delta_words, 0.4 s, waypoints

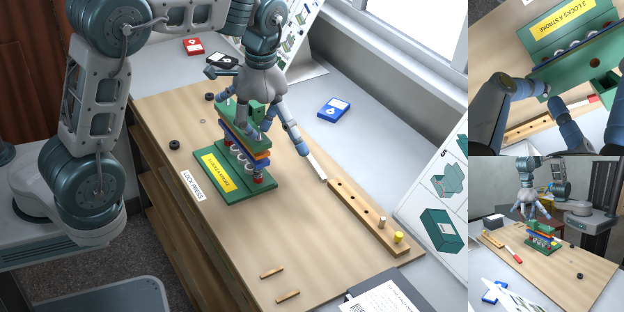R 42 643 825, 0 100 0, 74 0 67, 13, tips 0 -16 157, 124 0 138, 0 16 157, -124 0 138. Base. Camera 826, -1 66 75, 100 2 0

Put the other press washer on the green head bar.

R left 6 up 29 away 11 tipaway 0 close 1t500500500i500500500m500500500r499500500 B500500500
